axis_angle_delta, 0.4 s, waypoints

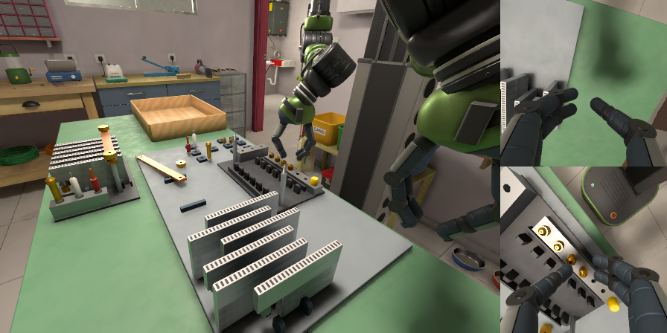R 391 52 79, 0 0 -100, -83 56 0, 26, tips 0 -23 146, 12 20 146, -12 20 146. L 524 419 178, 0 0 -100, -16 99 0, 16, tips 0 17 145, 12 -16 146, -12 -16 146. Base. Camera 804 479 348, -48 -74 -47, -85 53 2

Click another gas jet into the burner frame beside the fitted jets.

right position: 2.0 -12.4 -0.3; rotation: 0.00 0.00 -1.00 30.2; gripper: 2.5; thumb: 0.0 0.1 -0.1; index: 0.0 0.0 0.0; middle: 0.0 0.1 0.0
left position: -0.1 -0.1 0.0; gripper: 1.6; thumb: 0.0 0.0 0.0; index: 0.0 0.0 0.0; middle: 0.0 0.0 0.0
base: 0.0 0.0 0.0
